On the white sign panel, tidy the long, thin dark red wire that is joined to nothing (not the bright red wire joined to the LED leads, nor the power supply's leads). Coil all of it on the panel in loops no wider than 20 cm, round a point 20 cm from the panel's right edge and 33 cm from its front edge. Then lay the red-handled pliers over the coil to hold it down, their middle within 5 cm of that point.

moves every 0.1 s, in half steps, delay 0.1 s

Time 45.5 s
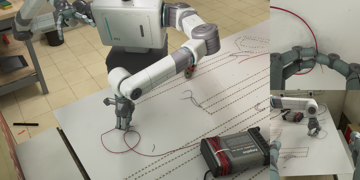C539 R432637524548537421415500448126t500425646i512574647m488574647e337671605 L479712454500600499537501593007t500513630i512490631m488489630e561643499

hold
hold
hold
hold
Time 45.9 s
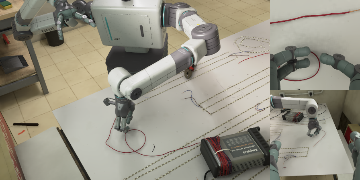C539 R432637524548537421415500448126t500425646i512574647m488574647e337671605 L479712454500600499537501593016t500517629i512484631m488484630e561643499

hold
L504488502
L504472502
L512450499497496501500
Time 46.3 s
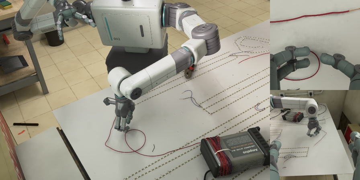C539 R432637524548537421415500448126t500425646i512574647m488574647e337671605 L479710454500600499537501593016t500517629i512484631m488484630e562642499

L527434492494490504500e520470509
L549426482489482506500
L572432475483474508500
L587442471480468511500
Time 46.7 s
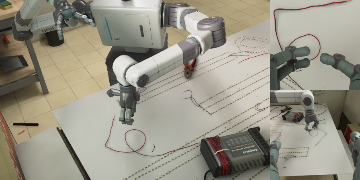C539 R431637524548537421415500448126t500425646i512574647m488574647e337671605 L487697450497600492526509596016t500517629i512484631m488484630e571636503

L593448467479464513500
L596454466477464512500
L599462465475462511500e577492543
L598472467475464511500
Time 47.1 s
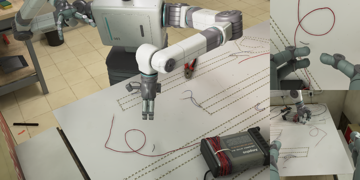C539 R432637524548537421415500448126t500425646i512574647m488574647e337671605 L504689444493597477503523597016t500517629i512484631m488484630e584634509

L591476468477466512500
L575484474481472509500
L555488480487478505500
L533492490492488503500
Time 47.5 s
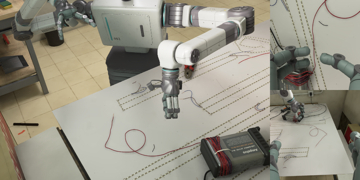C539 R432637524548537421415500448126t500425646i512574647m488574647e337671605 L522685436493591460478537590016t500517629i512484631m488484630e600635519

L512494497
L504494500498498499500
L499496502
hold
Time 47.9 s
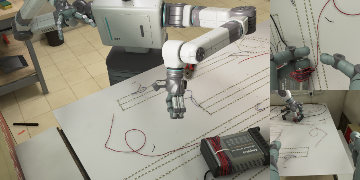C539 R432637524548537421415500448126t500425646i512574647m488574647e337671605 L524684435494591458476539589016t500517629i512484631m488484630e601635519

hold
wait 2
L497498501
hold
hold
